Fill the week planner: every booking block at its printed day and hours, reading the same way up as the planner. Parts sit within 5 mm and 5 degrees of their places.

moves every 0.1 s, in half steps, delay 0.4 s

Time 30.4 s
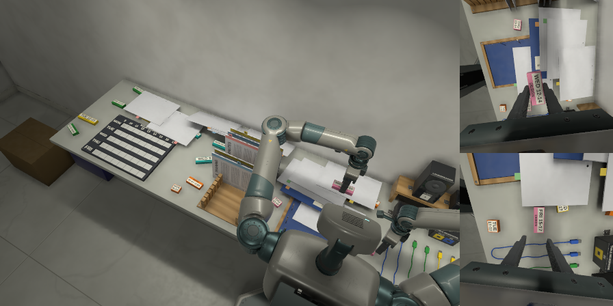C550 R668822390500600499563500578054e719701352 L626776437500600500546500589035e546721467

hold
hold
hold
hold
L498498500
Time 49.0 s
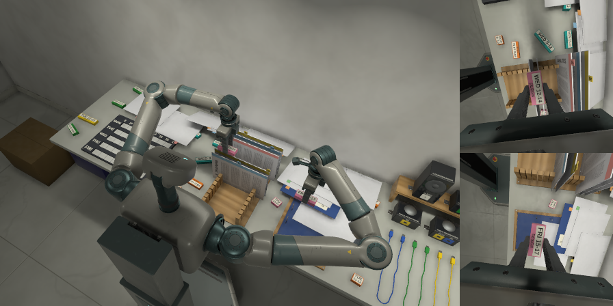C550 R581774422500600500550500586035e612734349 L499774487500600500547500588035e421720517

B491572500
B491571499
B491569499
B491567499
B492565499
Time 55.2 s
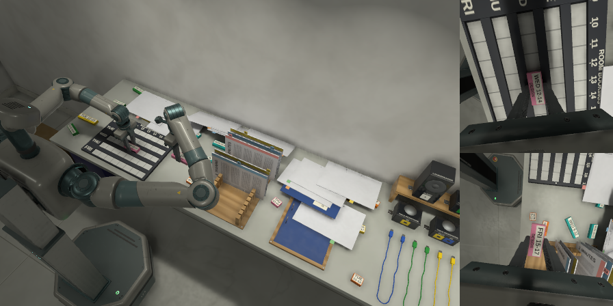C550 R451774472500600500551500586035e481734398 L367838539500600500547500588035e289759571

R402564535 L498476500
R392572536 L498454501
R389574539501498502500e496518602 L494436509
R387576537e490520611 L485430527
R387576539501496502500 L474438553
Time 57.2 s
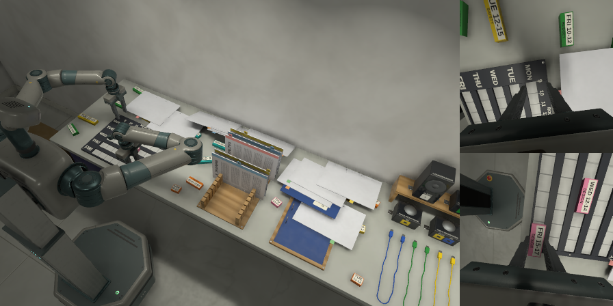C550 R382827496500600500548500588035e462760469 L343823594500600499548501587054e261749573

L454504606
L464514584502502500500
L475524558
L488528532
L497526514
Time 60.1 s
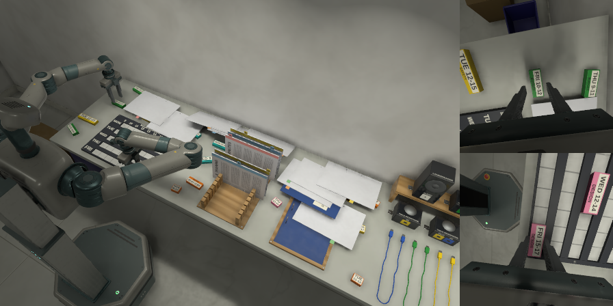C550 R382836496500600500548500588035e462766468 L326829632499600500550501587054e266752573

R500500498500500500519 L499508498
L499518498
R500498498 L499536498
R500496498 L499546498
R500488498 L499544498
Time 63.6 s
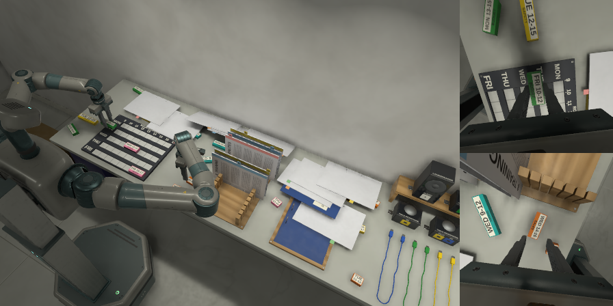C550 R455824483500600500462500408054e482753403 L330823568500600501548499588035e245748570

L504504363
L504516381e571520506
L502528405
L501534440
L498534468
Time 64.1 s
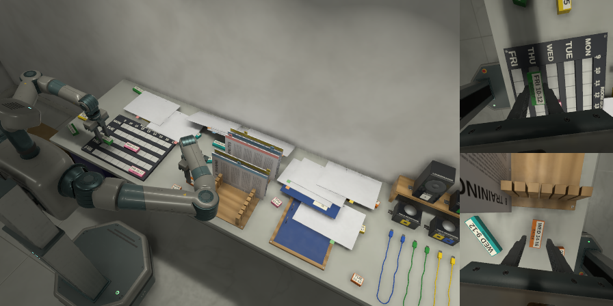C550 R459829482500600500446500416054e482755400 L332823538500600501547499588035e253750572

L499528489
L497524497
hold
hold
hold
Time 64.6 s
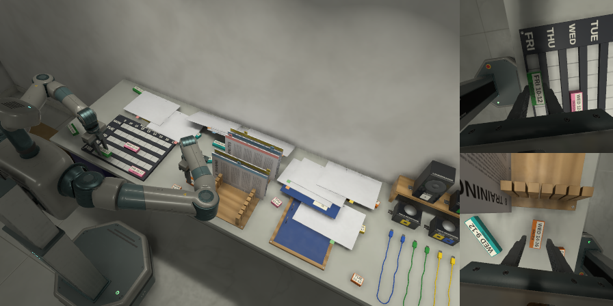C550 R459829482500600500446500416054e481754400 L333830522499600500547500588035e265757572

hold
hold
hold
hold
R496496501 L496500501
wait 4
L498502501
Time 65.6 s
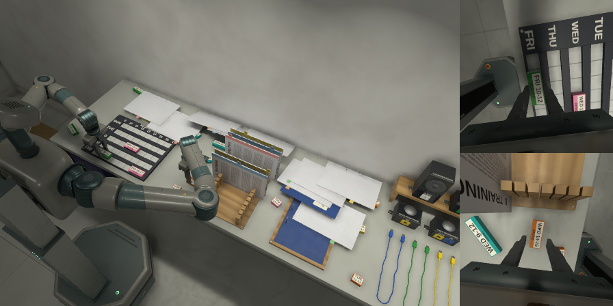C550 R459829482500600500446500416054e481754400 L333831523499600500547500588035e265758572

L498508501
L498514501
L498518500
L498520500
L498520500
L498518500
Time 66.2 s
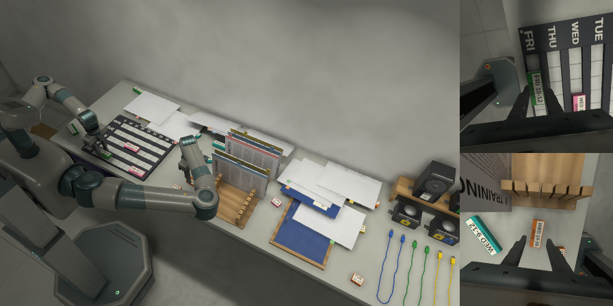C550 R459829482500600500446500416054e481754401 L333833523499600500547500588035e264759572

L496514499
L498508500
hold
hold
R498508500 L498498500500500500519
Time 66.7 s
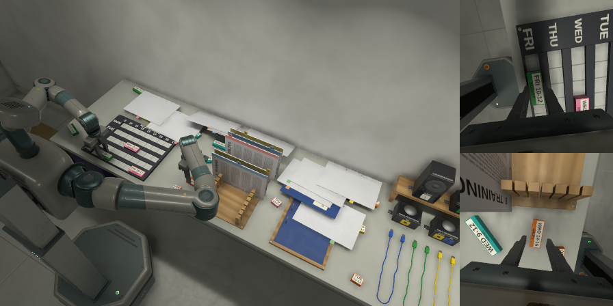C550 R459829482500600500446500416054e481754401 L333837523499600500547500588035e264762572

R498518501
R497534503
R497544503
R497544503 L498490500
R498536500 L498478500
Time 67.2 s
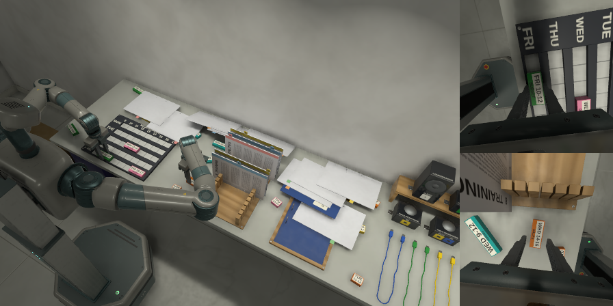C550 R459831482500600500446500416054e481755401 L333838523499600500547501588054e264762572

R498520500 L496454499500498498500
R498508500500500500460 L491436502500492500500
R498500500500500500460 L480432513500476500500e474446506
R496498499500500500460 L466438528500456500500e448452501
R498498500500500500490 L448458542500436500500e417466495
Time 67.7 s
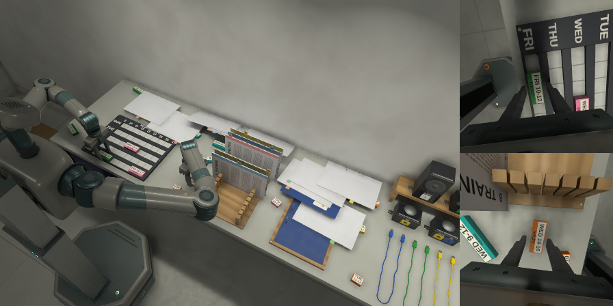C550 R459839483500600500446500416054e481758402 L333834523500600500547500588054e264760572

R496498499500500500490 L435478551500422500500
R498498500500500500490 L427492558500412500500
R498496500 L427498560500408500500
R498488500 L427498560500408500500
R498474500 L427498560502408500500
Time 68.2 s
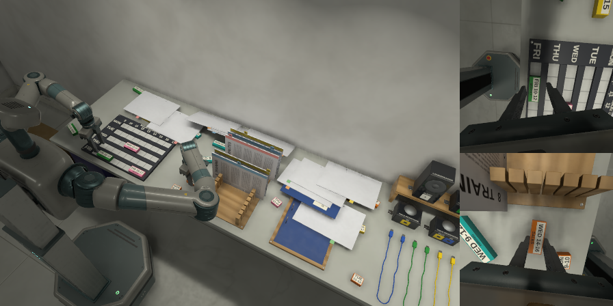C550 R459839483500600500446500416035e481759402 L325823529500600500515500599054e251752571

R498450500 L427498560501408502500e402492464
R493432502500494500500 L427500560501406502500e409490462
R481424510500476500500 L427500560500406500500e410492456
R466430520500454500500 L425500559500408500500e417492454
R449450530500432500500 L425498559500408500500
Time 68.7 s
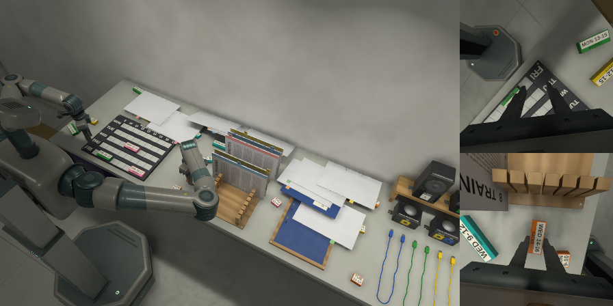C550 R459837483500600500446500416035e481758402 L311823541500600500455501589054e232752566

R439470538500418500500 L426498562502408500500
R431486544500410500500 L429498560502408500500
R429494544500406500500 L429498560502408500500
R429498544500406500500 L427498560502406500500
R429498544500404500500e491506582 L427500560500408500500
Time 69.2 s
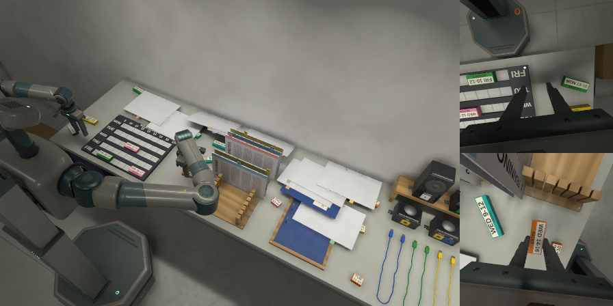C550 R451823488500600500478500402035e482754408 L294823555500600499406501533054e209750554

R429498544500404500500e489504584 L430502556500412500500
R429498544500404500500e487502583 L437506552500420500500
R429500544502404500500e483504582 L450514541501436502500
R429498542502404500500e482500580 L464524528501454502500
R429498542501404502500 L480528515501474502500
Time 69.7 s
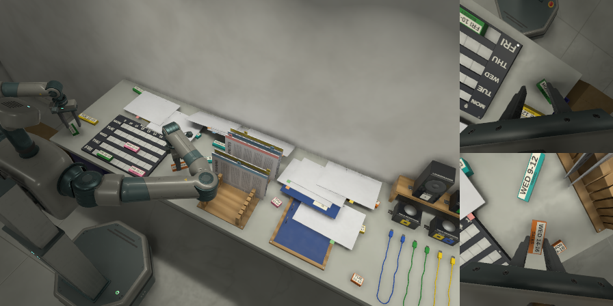C550 R436823497500600500547500412035e480755425 L278823568501600499406500466054e197749544

R429498542500404500500 L490526506
R429498544500404500500 L498516501
R431498544500404500500 L500508498
R431498544502404500500
R431500542502404500500
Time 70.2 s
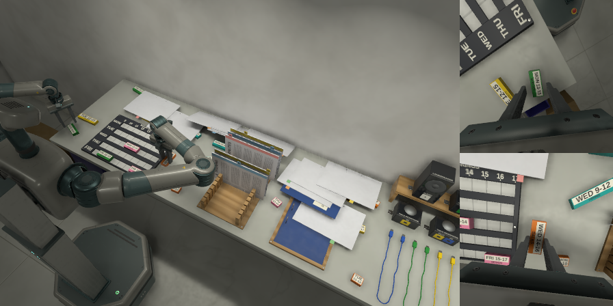C550 R420823507500600500593500464035e476756442 L271828574500600500422500437054e193749541

R429498542502404500500e459494580
R429498542500406500500
R431500542500406500500
R434506541502410500500
R443516535502420500500
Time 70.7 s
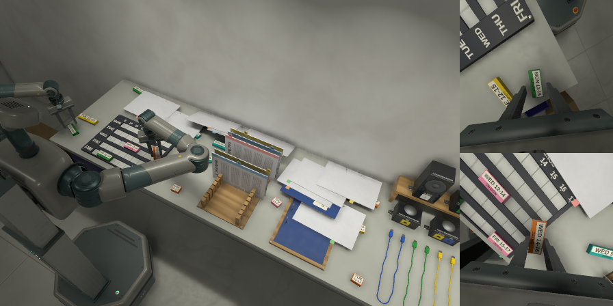C550 R405823516500600500594500534035e468756460 L271829574500600500422500437054e194750541

R454526527502436500500
R471532517502458500500
R483532508502478500500
R496526501
R499520498500498500500
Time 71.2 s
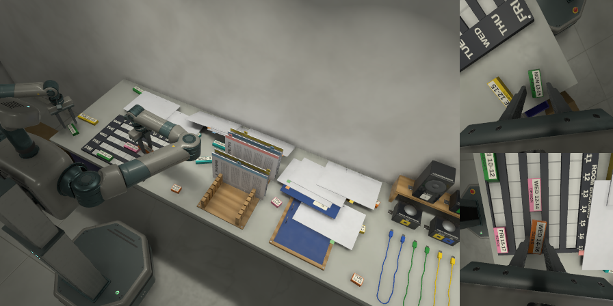C550 R392825525500600500556500583035e459757473 L271830574500600500422500437054e194750541

R501512496
R500506498
hold
hold
hold
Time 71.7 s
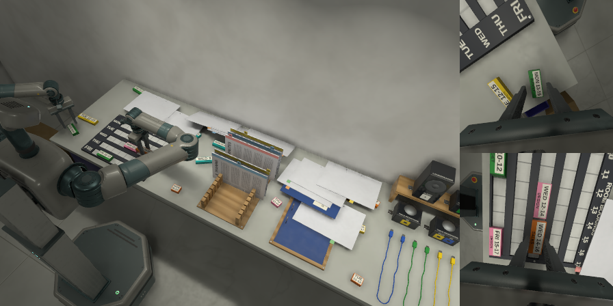C550 R390831526500600500548500588035e458760475 L271829574500600500422500437054e194750541

hold
hold
R503498497 L503496497
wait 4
R500502498
R500506498
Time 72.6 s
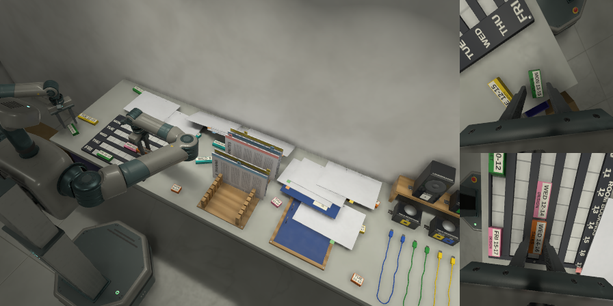C550 R390831526500600500548500588035e458760475 L271829574500600500422500437054e194750541

R501514496
R500518498
R499520498
R498520500
R496516499
R496512499
R498506500
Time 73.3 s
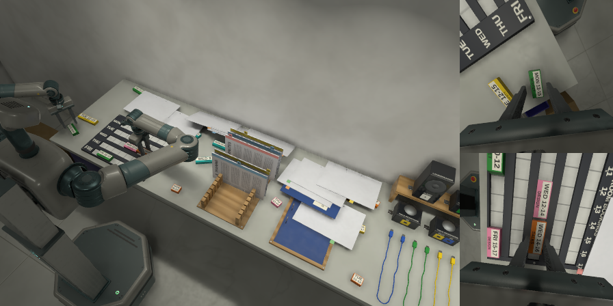C550 R390834526500600500548500588035e457762475 L271829574500600500422500437054e194750541

hold
R500500498
hold
hold
R500498498500500500519 L501506496
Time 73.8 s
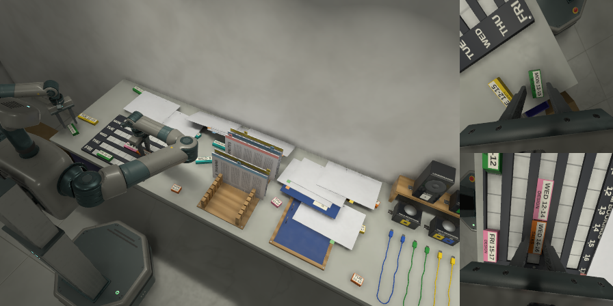C550 R389837526500600500548500588035e457764475 L271829574500600500422500437054e194750541

L500518498
L500536498
R500496498 L500546498e510508509
R500488498 L502544499
R501474496 L502534499
R503450495
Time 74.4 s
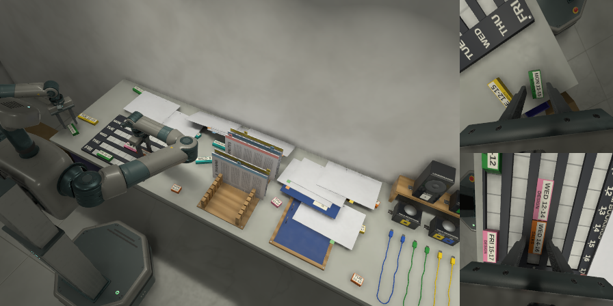C550 R389837526500600500548500588054e457764475 L271831574500600500422500437054e194751542

R509432488e511454497 L501506496500500498460
R524430469500498500500 L500500498500500498460
R545442445 L499498498500500500460
R566464420 L500498498500500500490
R581482403500498502500 L501498496500500500490
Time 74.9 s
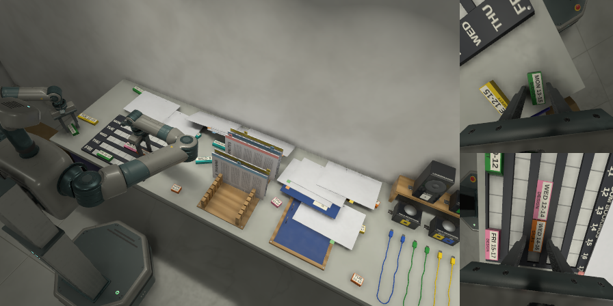C550 R390832526500600500548500588054e458760475 L271839574500600500422500437054e195752542

R590494393500496502500 L501498496500500500490
R591498389 L501496496
R591500389 L500488498
R591500389498498500500 L500474498
R592498390498496500500e539482347 L502450499
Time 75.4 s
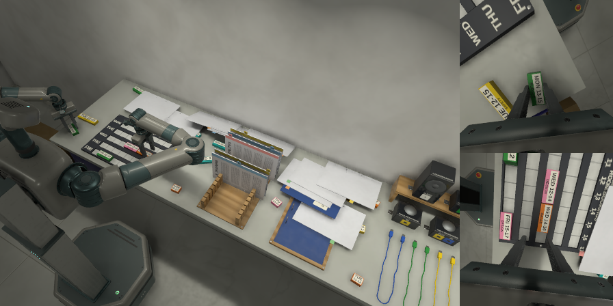C550 R400823515500600500547500588054e467754463 L271839574500600500422500437035e195752542

R592498390 L509430498502504500500
R590500393 L530422495502520500500
R581504401498498500500 L558426490500538500500
R566514420 L590450486500560502500
R548526442 L616472482500576502500e594498576
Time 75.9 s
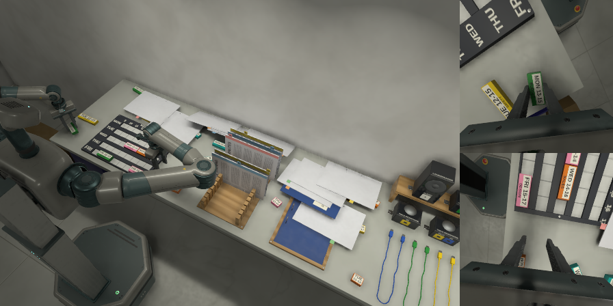C550 R422823490499600500544500590054e481752424 L272834574500600500422500437035e194750542

R527532466 L631490480500586500500
R512530485 L635496479498590500500
R504518493 L635498479499590498500
L635498479500590498500
R499502498 L637498480500590498500
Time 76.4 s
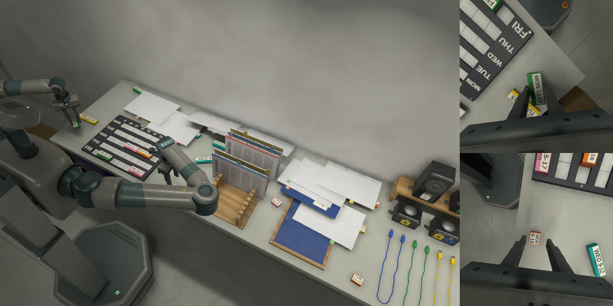C550 R437826472499600500543501590054e482751400 L288823572499600500405499470035e208749554

L638498478500590498500e636502549
L637498480500590498500
L635498479500590498500
L635498479500590498500
L635498479500590498500
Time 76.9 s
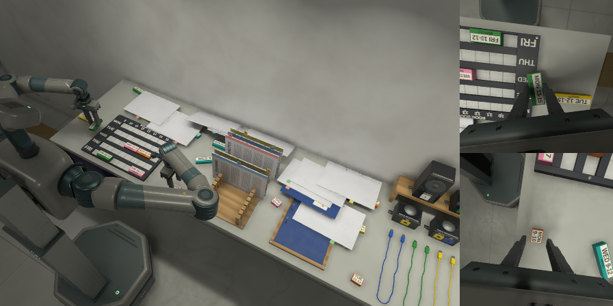C550 R438829471500600499543501590054e482752400 L317823569499600499407500536035e236751568

L635498479500592498500
R498498500 L635498479500592498500
L635498479500592498500
L635498479500590498500e640492484
L633498481500590498500
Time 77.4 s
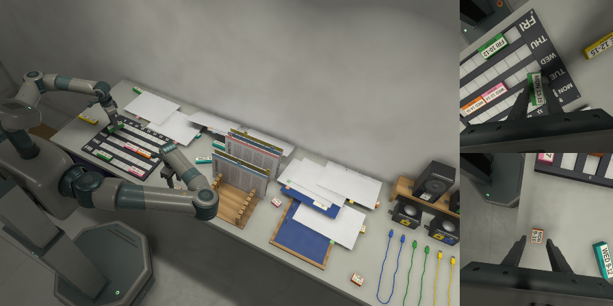C550 R438829471500600499543501590054e482753400 L347823565499600499450500586035e266752573

L629500481500586498500
L610514483500574498500
L586528487500558498500
L551536493500538498500
L524534496
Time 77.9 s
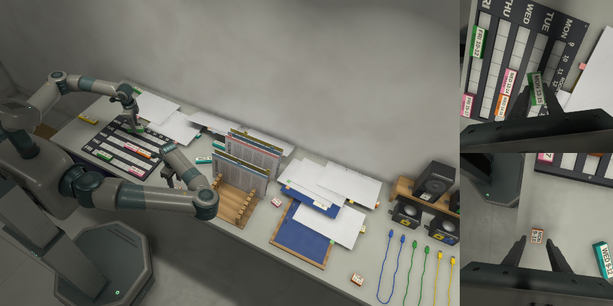C550 R438829471500600499543501590054e482753400 L376823561499600499515501599035e295750570

L506526500
L498520500
L498514500
hold
hold
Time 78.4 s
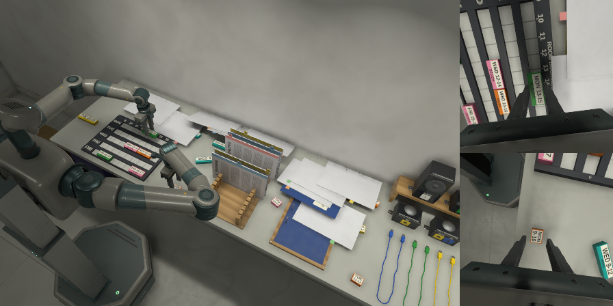C550 R438829471499600499543501590054e482753400 L391828559499600500547501589035e307753566

hold
hold
hold
hold
R496498501 L494496500
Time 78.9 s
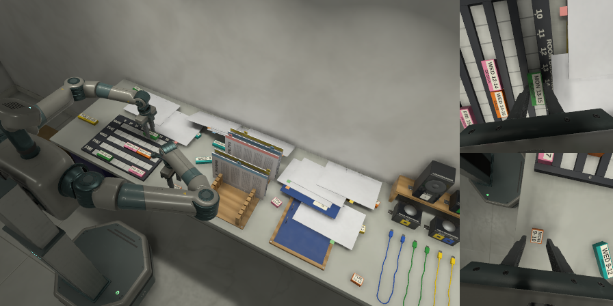C550 R438829471499600499543501590054e482753400 L391832559499600500547501588035e307755566

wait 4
L496498501
L493500502500502500500
L493502504
L495506503
L498512501
L498516500
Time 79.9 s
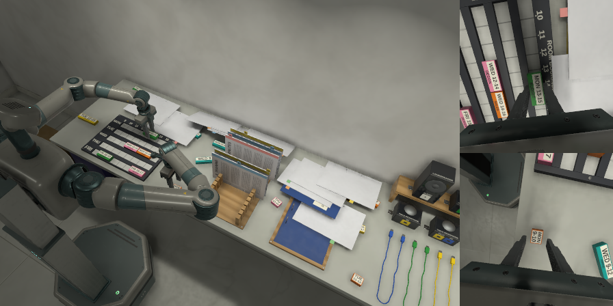C550 R438829471499600499543501590054e482753400 L391831560499600500547501588035e306755566

L498518500
L496518499
L496516499
L496512499
L498508500
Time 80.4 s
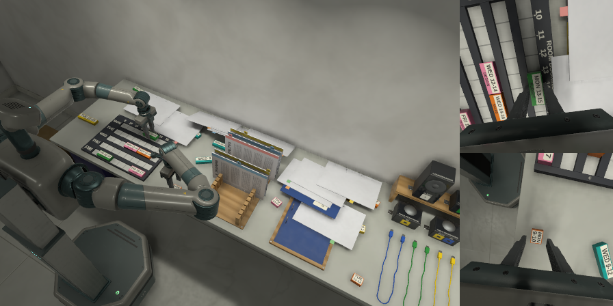C550 R438829471499600499543501590054e482753400 L390834560499600500548501588035e306757566

hold
hold
hold
R496506499 L499496498500500498519
R496516499
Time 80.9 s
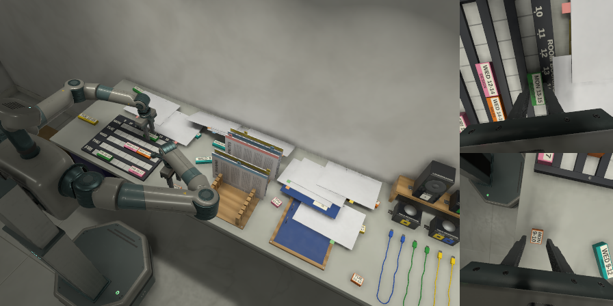C550 R438829471499600499543501590054e482753400 L390837560499600500548501588035e306758566

R496534499
R498546501 L498496500
R498544500 L498488500
R498534500 L496474501
R498518500 L494450500
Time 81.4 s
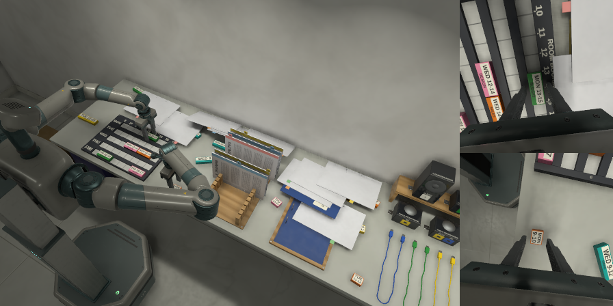C550 R437832471499600499543501590054e482754400 L390837560500600500548500588054e306758566

R496508499502500499460 L484430504
R496500499502500499460 L460428512
R498498500500500498464 L432440522
R498498500500500500500 L402464535
L381482544
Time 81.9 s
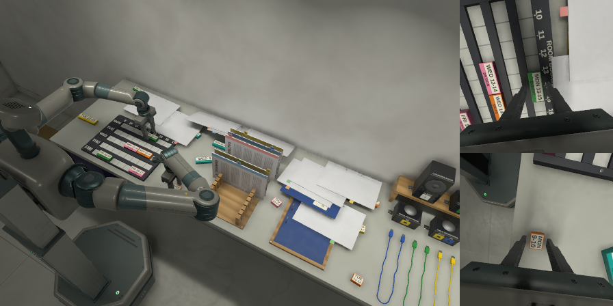C550 R437839472500600499543501590037e481757401 L390830560500600500548500588054e305755567

L368496547
R498496500 L364498546500498502500
R498488500e501490504 L364500546
R498474500 L366498546
R498452501 L366498548
